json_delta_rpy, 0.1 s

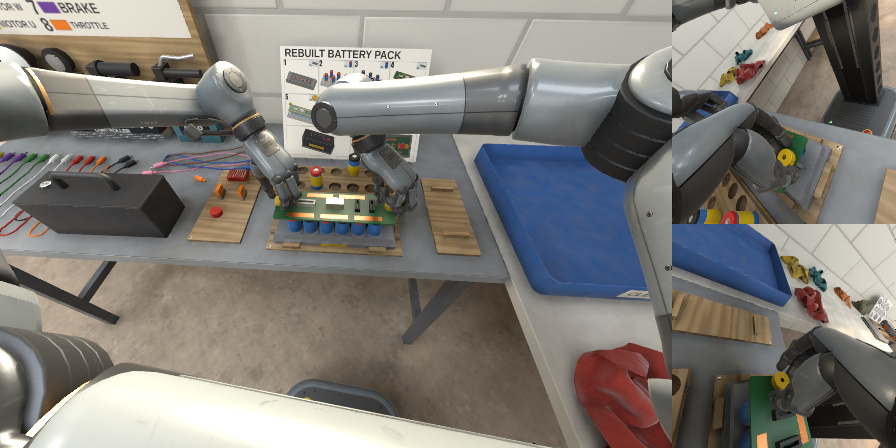R 509 -46 107, -1 0 -100, -48 -88 0, 29, tips 17 24 124, 26 69 124, 6 70 125, -13 40 66. L 482 197 106, -1 -1 -100, 49 87 -1, 29, tips 17 -24 123, 26 -70 125, 6 -69 124, -13 -40 66. Base. Head 9 52. Camera 123 13 497, 61 10 -78, 16 -99 0

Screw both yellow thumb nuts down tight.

{"right": {"position": {"x": 0.3, "y": 0.1, "z": 0.3}}, "left": {"position": {"x": 0.3, "y": -0.1, "z": -0.4}, "rotation": {"roll": 0.1, "pitch": 0.1, "yaw": 0.1}}}
